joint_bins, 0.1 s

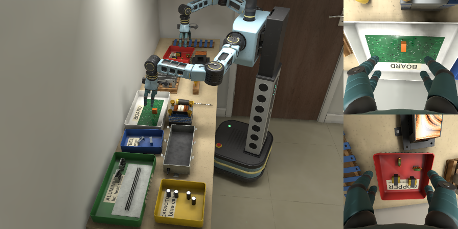R joints 107 23 -105 87 -73 82 138, 497 -59 129, -1 4 -100, -21 98 4, 111, tips 19 -64 131, 19 63 131, -19 62 132, -19 -62 132. L joints 98 98 -93 90 -90 86 102, 391 585 110, 15 1 -99, -34 94 -5, 92, tips 18 56 132, 19 -53 133, -19 -53 133, -19 53 133. Torso joints 639. Base. Camera -364 1672 1069, 39 -67 -64, -88 -47 -5

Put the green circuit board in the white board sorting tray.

128 128 128 128 128 128 128 255 128 128 128 128 128 128 128 128 128 128 128 128 131 137 133 145 130 135 136 255 128 128 128 128 128 128 128 128 128 128 128 128 128 128 128 128
